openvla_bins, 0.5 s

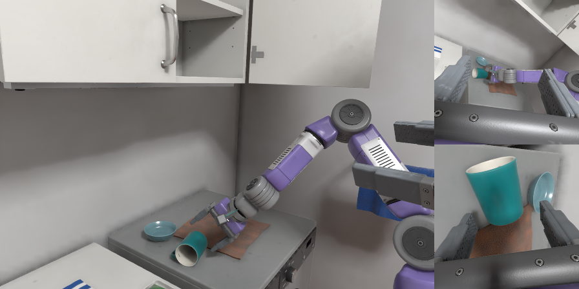R -34 261 898, -67 59 44, -62 -78 10, 87. L 210 10 379, -59 -13 80, 73 -51 46, 94. Camera 529, 3 -98 -22

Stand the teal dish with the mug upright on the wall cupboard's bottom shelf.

115 127 110 147 172 76 237 128 128 128 128 128 128 255
